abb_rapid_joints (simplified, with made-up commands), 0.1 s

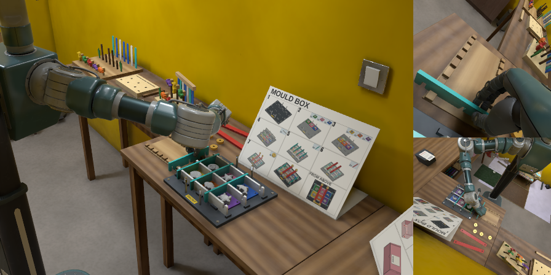R joints 66 68 -88 93 116 -51 -69, 483 -257 41, 0 0 -100, 23 97 0, 6, tips 15 37 125, 24 57 126, 6 58 125, -10 40 66, -21 39 59. Torso joints 704. Base. Camera -521 -1031 833, 71 50 -50, 59 -81 2
MoveAbsJ [66.4,68.4,-88.1,93.0,116.2,-51.0,-68.8], v10, fine, tool0;
g_MoveTo 6.1;
Set_thumb [15.4,36.5,124.5];
Set_index [23.6,57.1,125.6];
Set_middle [6.2,58.2,125.0];
Set_ring [-9.5,39.8,65.7];
Set_little [-20.9,39.2,59.4];
Set_torso [704.4];
Set_base [0.0,0.0,0.0];

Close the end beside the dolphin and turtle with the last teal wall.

g_MoveTo 0.6;
Set_thumb [15.4,41.5,124.5];
Set_index [23.6,51.1,125.6];
Set_middle [6.2,54.2,125.0];
Set_little [-20.7,39.2,59.6];
